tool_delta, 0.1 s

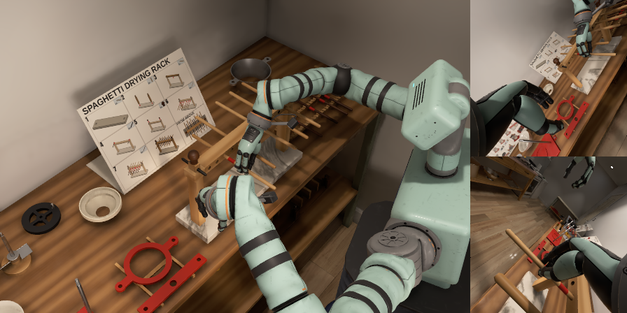R 38 1003 930, -4 99 -11, -62 -11 -78, 6, tips 13 33 105, 18 51 106, 4 50 107. L -38 864 657, 0 100 0, 56 0 -83, 35, tips 12 -16 105, 18 -63 105, 4 -63 105. Base. Camera 1250, 0 72 70, 100 -1 0

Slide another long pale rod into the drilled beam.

R487499500500500499494t499508497i500498499m500495498 L500500500500500500499t500501500i500499500m499500501 B500500500
